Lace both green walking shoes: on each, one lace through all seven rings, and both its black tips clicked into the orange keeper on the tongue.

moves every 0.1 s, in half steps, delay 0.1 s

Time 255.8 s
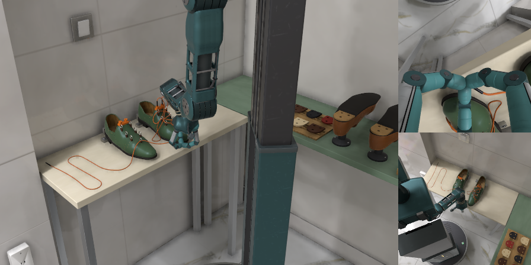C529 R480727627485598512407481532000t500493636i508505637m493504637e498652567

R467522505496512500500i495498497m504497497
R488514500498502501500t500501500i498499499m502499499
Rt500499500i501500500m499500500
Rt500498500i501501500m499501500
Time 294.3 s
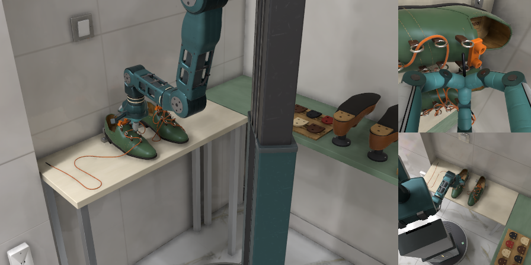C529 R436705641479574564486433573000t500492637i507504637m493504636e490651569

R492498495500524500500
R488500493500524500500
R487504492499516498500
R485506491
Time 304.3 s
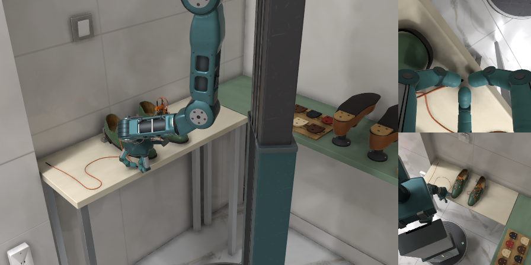C529 R444730600490597521458515410013t500485637i513507637m487508636e501653556

R484490523479588501500
R479494526474608500500
R479492526473608499500
R484496523478588500500
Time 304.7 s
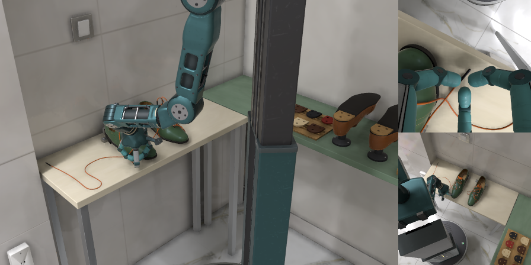C529 R441727603497599511418504443013t500485637i513507637m487508636e486651563

R490500518486562500500
R498502508493532500500
hold
hold
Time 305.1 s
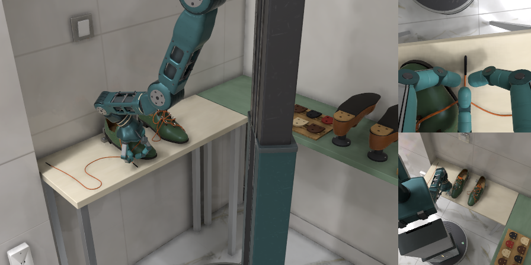C529 R439727607500600500401500487013t500485637i513507637m487508636e474646573

R497500499500500500500
hold
hold
hold
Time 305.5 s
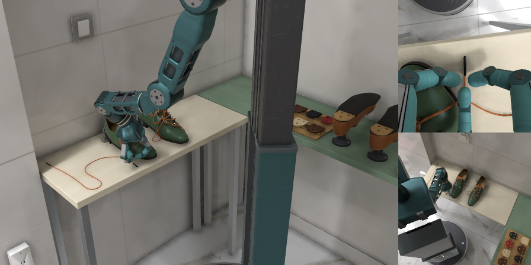C529 R438727607500600500401500488013t500485637i513507637m487508636e473645573

R499510498502500499500
R496518498503498498500
R494522502502498499500
R495522508497498502500
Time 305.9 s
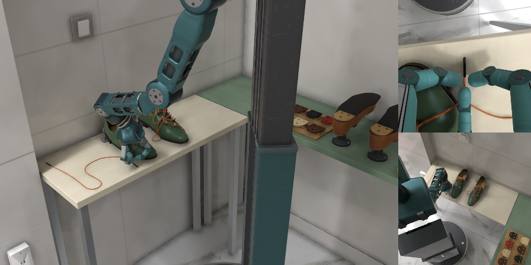C529 R438729607501600501401501487013t500485637i513507637m487508636e472645573

R497520507
R499516503
R500508500
hold
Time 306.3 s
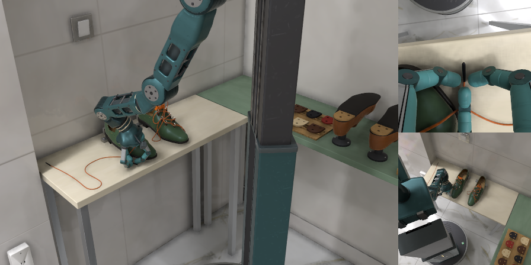C529 R437733608500600500401500487013t500485637i513507637m488507635e469643576

Rm499501502
Rt500503500i498499500m501500502
Rt500505500i496497500m503499502
Rt500505500
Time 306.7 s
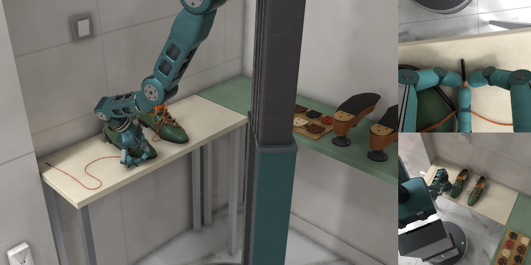C529 R437733608500600500401500487011t500486636i512507636m488507635e469643576

Rt500505500i496497500m503498501
Rt500505500i496497500m503498501
Rt500505500i496497500
Rt500505499i495497499m499501501
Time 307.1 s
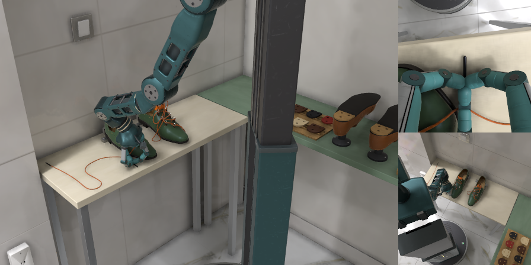C529 R437733608500600500401500487001t500492637i508504637m492505635e469643576

Rt500501499i494497499
hold
Ri494496499
Rt500503498i497498497m501499500
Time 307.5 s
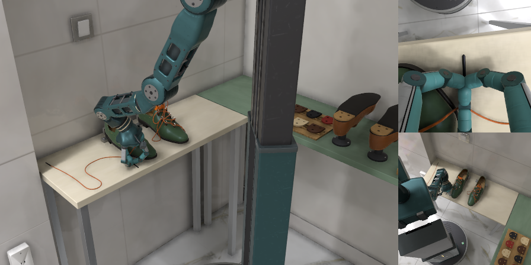C529 R437733608500600500401500487000t500492638i506504638m491505636e469643576

Rt500506496i494496494m504498497
Rt500508494i491495492m507496495
Rt500509494i490494491m508496494
Ri490494492m507496495
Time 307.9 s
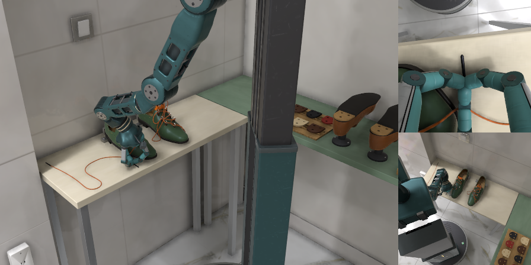C529 R437733608500600500401500487000t500492637i506503637m493504635e469643576

R502494499
R502482499
R502470499t500507495i491495493m505497496
R502466499t500505497i494496496m503498498
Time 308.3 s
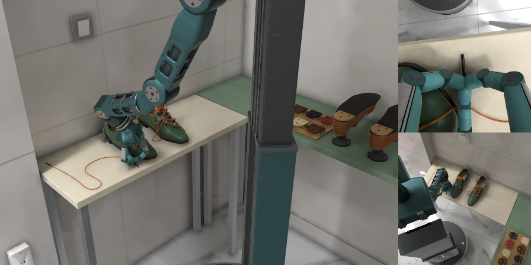C529 R437731608500600500401500487000t500492637i506503637m493504635e470644575

R502478499i495497496m502499498
hold
hold
hold
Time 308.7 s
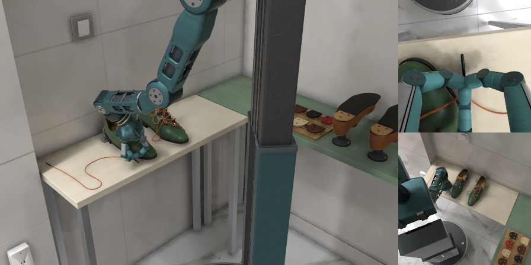C529 R438727607500600500401500487000t500492637i506503637m492504635e473645574

hold
hold
R497486507508500505500
R491474515518502512500
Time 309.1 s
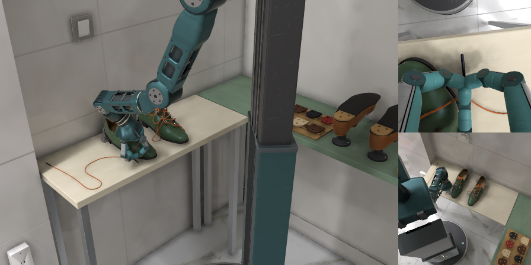C529 R437727608500600500401500487000t500492637i506503637m492504635e473645574

R483462530537504524500
R477456541553508535500
R475448547563510542500i494497495m503498498
R475446547566510543500t500506496i493496495
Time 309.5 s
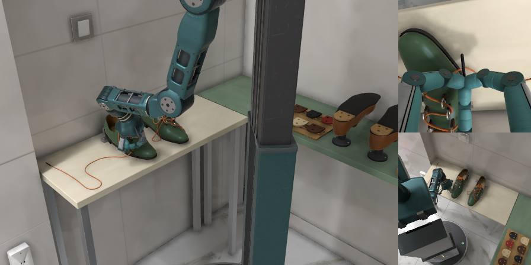C529 R433718615482594529402485488000t500492637i506503637m492504635e481649567

R473444546566510543500i492496494m505497497
R470442546565510546500t500507495i492495493m505497496
R472442545564510547500t500508494i491495492m506496495
R472442545562508548500i490494492m507496495
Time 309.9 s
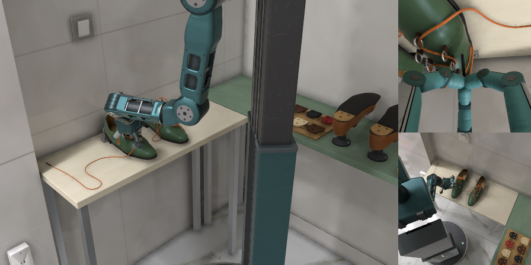C529 R427706626460562568409461483000t500492637i506503637m493504635e493652560

R474444548560506549500
R479452549555506545500
R493472545540504532500
R507490536521502517500
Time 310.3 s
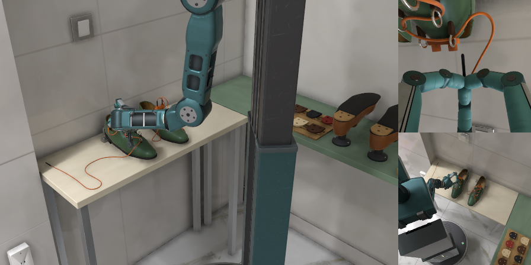C529 R421694636451516586424444467000t500492637i506503637m493504636e495652559

R511500521507500507500t500507495i491495493m506497496
R508502509t500505496i494496495m503498497
Rt500505497i495497496m502499498
R502500499500502500500
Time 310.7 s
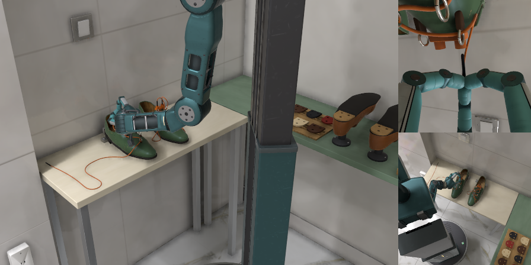C529 R423693640450509586427442464000t500492637i506503637m493504636e494652559

hold
hold
hold
hold
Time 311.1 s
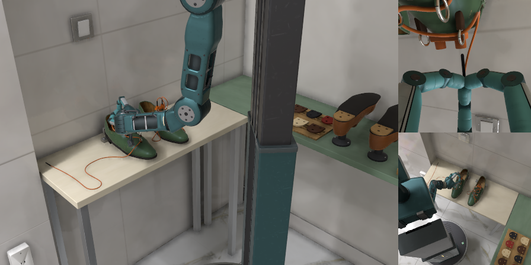C529 R423693640451508587426442464000t500492637i506503638m492504636e494652559

R500500500
R498504504502500499500
R497508507
R499508503502500499500
R502506496
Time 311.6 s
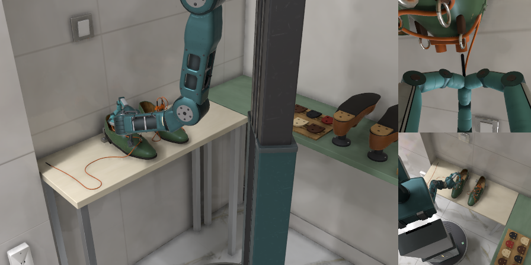C529 R423694641451508587426443464000t500492638i506503638m492504636e493652560

R505506490
R507504488
R505504492
R499504498
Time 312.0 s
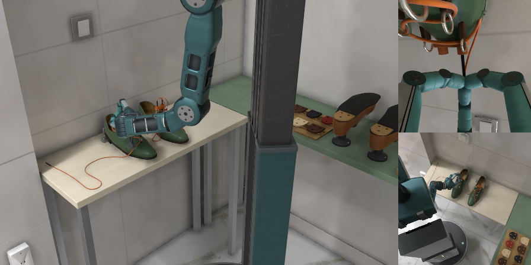C529 R424695639451508587426443464000t500492638i506503638m492504636e494652559

R497504502
R496504505
hold
hold
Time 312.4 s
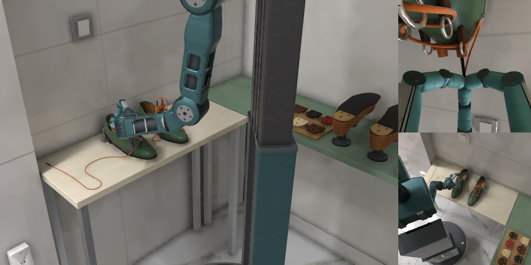C529 R423696640451508587426443463000t500492637i506503638m492504636e493652560

R502502499
hold
hold
hold
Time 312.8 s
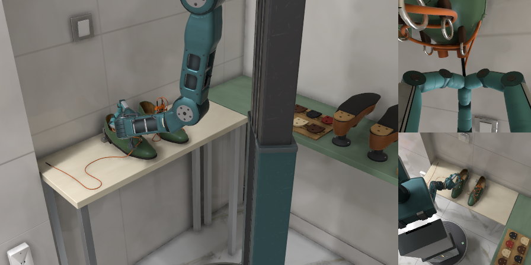C529 R423696639451508587426443464000t500492638i506503638m492504636e493652560

R500506500
R500510500
R500514500i494497496m503498498
R500516500t500506496i493496495m504498497
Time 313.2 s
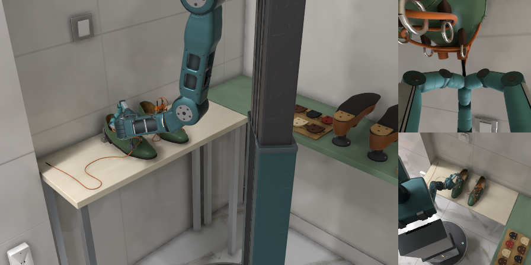C529 R423697639451507587426443463000t500492638i506503638m492504636e492652560

Ri492496494m505497497
Rt500507495i491495493m505497496
Rt500508494i491495492m506496495
Ri490494491m507496494
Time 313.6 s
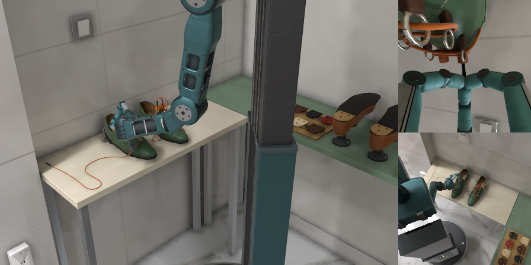C529 R423698639451507587426443463000t500492638i506503637m493504636e492652560

hold
R500502500t500506495i492495493m505497496
R500498500t500500497i499499496m500500498
R500496500t500495499i505503499m496502501
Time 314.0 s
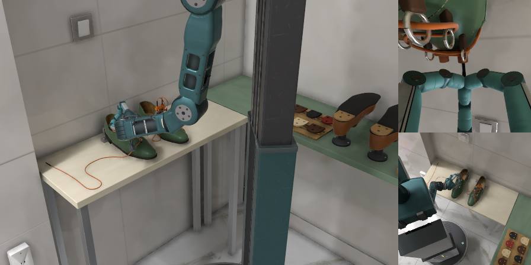C529 R423698639451508587426443464000t500492637i506503637m493504635e492652560

Rt500494500i507504500m495503502
R503496493t500494501m496503502
R509494485t500497500
R514492477
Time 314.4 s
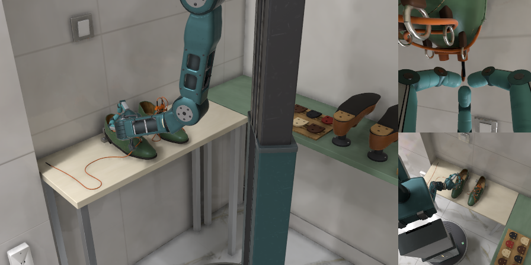C529 R424697639451508587426443464012t500485637i512507637m488507637e493652560

R514492477
R508494483
hold
hold
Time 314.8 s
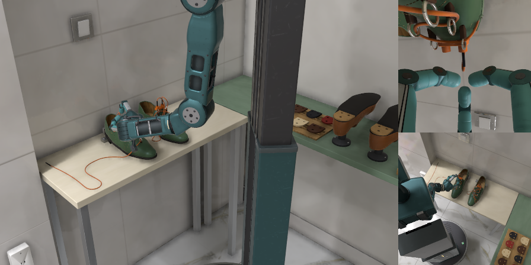C529 R426696635451508587426443464013t500485636i513507637m487507637e497652558

hold
R496494493492506505500
R486488483481514515500
R472492471464526528500
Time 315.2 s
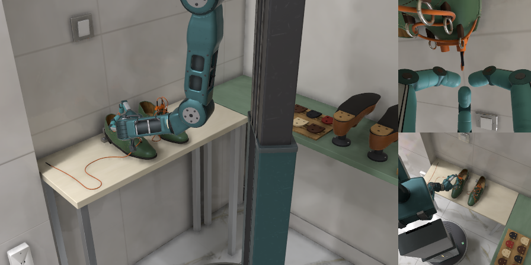C529 R426695634453510588427440468013t500485636i513507637m487507637e497652558

R458504461450536540500
R449512454441544548500
R447514455442548550500
R448514457443554551500
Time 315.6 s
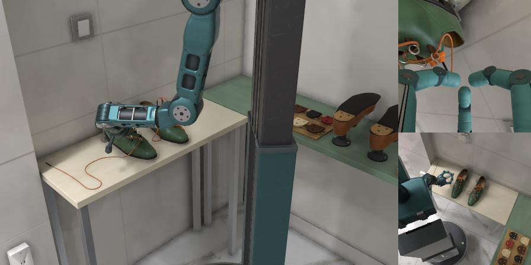C529 R418697626471531591444417510013t500485636i513507637m487507637e489651559

R451514458445556552500
R454514458449558550500
R455512460451562549500
R453512461452564548500
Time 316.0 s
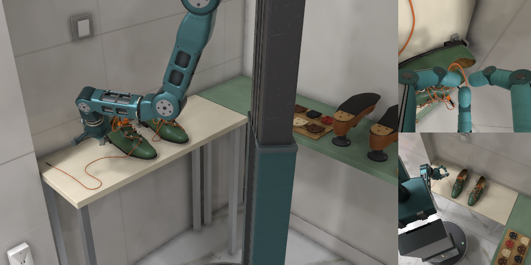C529 R409700617491557582489418556013t500485636i513508637m487507637e477648562

R453512461456568545500
R455512460457570544500
R455510460458572542500
R456510462458574539500
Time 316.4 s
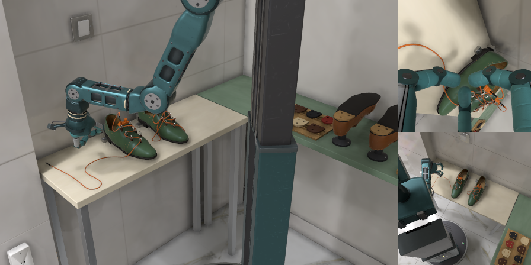C529 R400703608504579561544443570013t500485636i513508637m487507637e469645566

R456510462459576536500
R458512461460578533500
R459512462459578532500
R459512462458578527500
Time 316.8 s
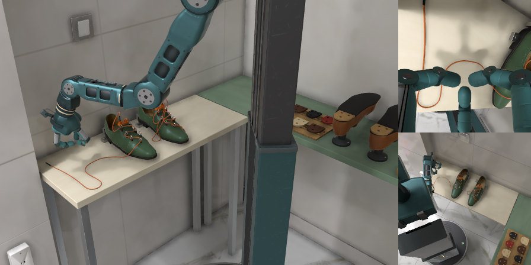C529 R391706599509594532586477545013t500485636i513508637m487507637e464642568

R463514465459574524500
R470514472467558519500
R481514481476540515500
R491508489488520508500
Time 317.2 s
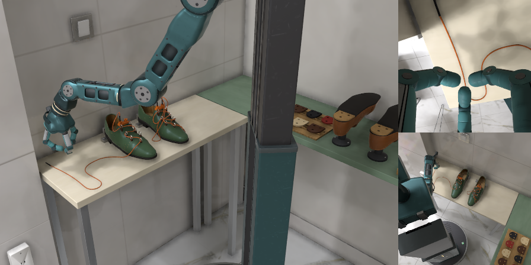C529 R383709592502600504600498503013t500485636i513508637m487507637e462641569

hold
hold
R500500500
R500502500
R500510500e500508500
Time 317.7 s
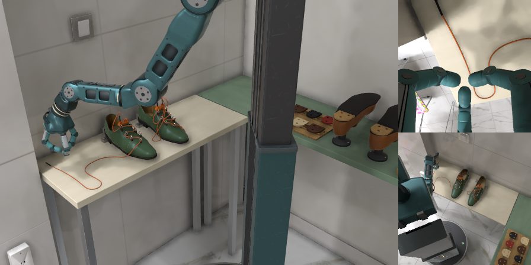C529 R383709591500600500600500498013t500485636i513508637m487507637e462641569

R500526500e500524500
R500542500e500538500
R500552500e498544501
R498552501e498544501
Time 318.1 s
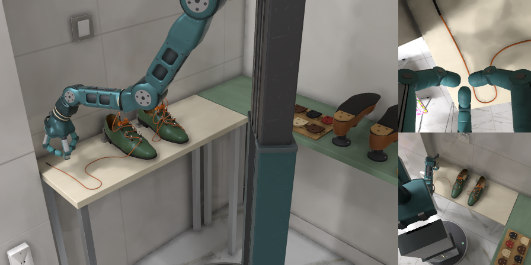C529 R383715591500600500600500498013t500485636i513508637m487507637e462645569

R500550500e500544500
R500542500e500544500
R502534499e503544501
R500520500e504536500
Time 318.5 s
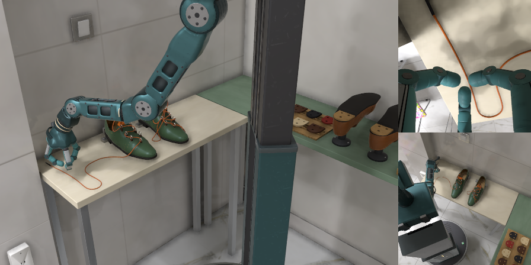C529 R383725591500600500600500498013t500485636i513508637m487507637e461654570

hold
hold
hold
hold
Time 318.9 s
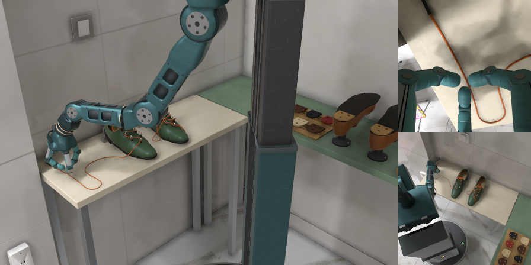C529 R382727591500600500600500498013t500485636i513508637m487507637e462659569

R494508499499498503500
R490516499
R492522498
R496524498499502498500
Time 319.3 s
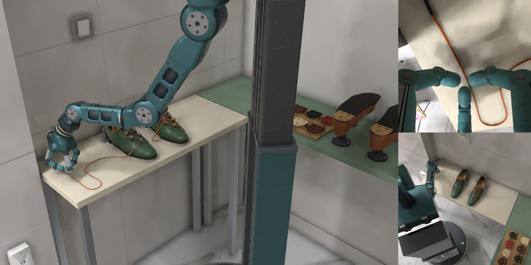C529 R382729591499600500600501499013t500485636i513508637m487507637e461658570

R498522497
R499516498
hold
hold
